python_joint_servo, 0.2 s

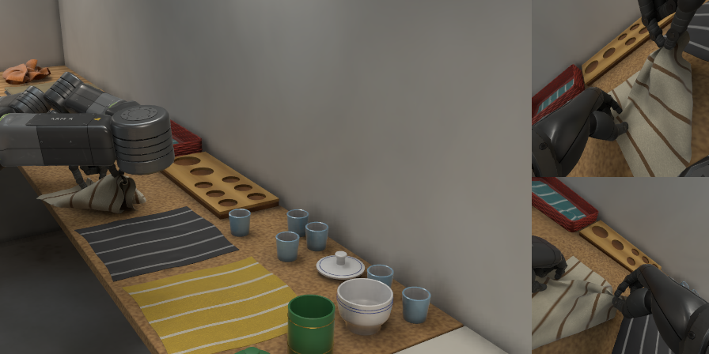R joints 105 59 -86 144 -121 92 -82, 406 -181 88, 2 10 -99, 98 -20 0, 0, tips 18 41 123, 19 55 124, 7 45 62, -10 43 56, -22 42 51. L joints 78 23 -76 125 41 -89 73, 417 -34 15, -5 -10 -99, -93 37 1, 6, tips 15 -38 124, 15 -74 125, 6 -43 75, -10 -40 66, -22 -39 59. Torso joints 165. Base. Camera -381 -1375 602, 68 65 -35, 69 -72 0
right.servo_j([1.825, 1.025, -1.508, 2.513, -2.114, 1.597, -1.434])
right.gripper.move(0.000)
right.move_thumb(0.018, 0.041, 0.123)
right.move_index(0.019, 0.055, 0.124)
right.move_middle(0.007, 0.045, 0.062)
right.move_ring(-0.010, 0.043, 0.056)
right.move_little(-0.022, 0.042, 0.051)
left.servo_j([1.355, 0.399, -1.332, 2.174, 0.709, -1.550, 1.275])
left.gripper.move(0.006)
left.move_thumb(0.015, -0.038, 0.124)
left.move_index(0.015, -0.074, 0.125)
left.move_middle(0.006, -0.043, 0.075)
left.move_ring(-0.010, -0.040, 0.066)
left.move_little(-0.022, -0.039, 0.059)
torso.move(0.165)
base.move(0.000, 0.000, 0.000)

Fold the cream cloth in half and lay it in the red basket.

right.move_thumb(0.018, 0.057, 0.116)
right.move_index(0.020, 0.039, 0.117)
right.move_ring(-0.011, 0.042, 0.056)
left.servo_j([1.352, 0.399, -1.336, 2.171, 0.712, -1.550, 1.274])
left.gripper.move(0.002)
left.move_thumb(0.015, -0.042, 0.125)
left.move_index(0.015, -0.073, 0.125)
left.move_little(-0.021, -0.039, 0.059)
